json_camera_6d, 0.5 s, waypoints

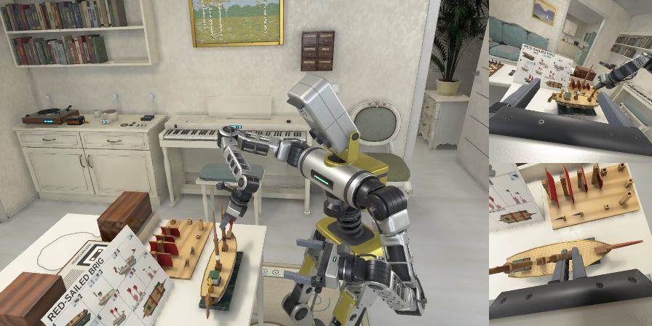R -81 233 1292, -46 77 44, 16 -42 89, 8. L 137 257 919, -90 -7 42, 40 -51 76, 110. Base. Camera 1725, -4 -91 -42
{"right": {"position": [-0.081, 0.233, 1.292], "rotation": [-0.874, -0.482, -0.066, 0.163, -0.418, 0.894], "gripper": 0.008}, "left": {"position": [0.137, 0.257, 0.919], "rotation": [-0.158, -0.856, -0.492, 0.395, -0.512, 0.763], "gripper": 0.110}, "base": [0.000, 0.000, 0.000]}

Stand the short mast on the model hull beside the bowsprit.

{"right": {"position": [-0.081, 0.235, 1.293], "rotation": [-0.874, -0.482, -0.067, 0.163, -0.419, 0.893], "gripper": 0.028}, "left": {"position": [0.136, 0.258, 0.919], "rotation": [-0.159, -0.856, -0.492, 0.395, -0.512, 0.763], "gripper": 0.110}, "base": [0.000, 0.000, 0.000]}
